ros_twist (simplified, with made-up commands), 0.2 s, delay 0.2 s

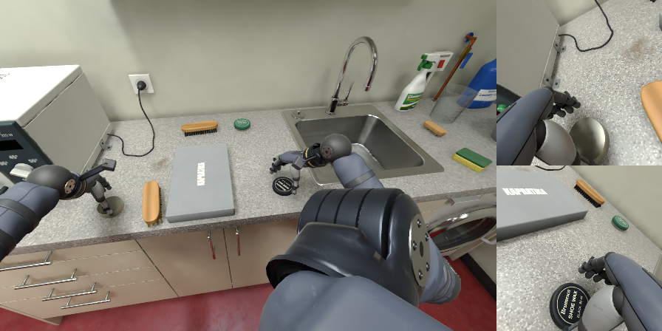R 291 -515 41, 8 14 -99, 94 -33 3, 91, tips 15 -6 124, 21 100 125, 4 99 126, -13 100 122, -27 98 106. L 675 -130 45, -4 -9 -99, -93 38 1, 89, tips 15 5 125, 21 -99 126, 4 -98 126, -13 -99 122, -28 -99 105. Camera 99 -66 565, 43 -58 -69, -80 -60 0

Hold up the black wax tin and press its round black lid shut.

right_twist: {linear: {x: -0.002, y: 0.003, z: -0.043}, angular: {x: 0.00, y: 0.00, z: 0.00}}
right_gripper: {position: 0.091}
right_thumb: {thumb_x: 0.000, thumb_y: 0.000, thumb_z: 0.000}
right_index: {index_x: 0.000, index_y: 0.000, index_z: 0.000}
right_middle: {middle_x: 0.000, middle_y: 0.000, middle_z: 0.000}
right_ring: {ring_x: 0.000, ring_y: 0.000, ring_z: 0.000}
right_little: {little_x: 0.000, little_y: 0.000, little_z: 0.000}
left_twist: {linear: {x: -0.001, y: -0.003, z: -0.045}, angular: {x: 0.00, y: 0.00, z: 0.00}}
left_gripper: {position: 0.089}
left_thumb: {thumb_x: 0.000, thumb_y: 0.000, thumb_z: 0.000}
left_index: {index_x: 0.000, index_y: 0.000, index_z: 0.000}
left_middle: {middle_x: 0.000, middle_y: 0.000, middle_z: 0.000}
left_ring: {ring_x: 0.000, ring_y: 0.000, ring_z: 0.000}
left_little: {little_x: 0.000, little_y: 0.000, little_z: 0.000}
